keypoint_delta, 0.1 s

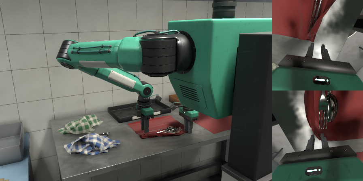R 270 553 1149, 1 100 0, -41 1 91, 23. L 31 500 1062, 1 100 1, 41 0 -91, 26. Base. Camera 567, -1 27 96, 100 3 0

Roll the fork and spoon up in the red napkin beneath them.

R501501500497501504501501496 L500500500
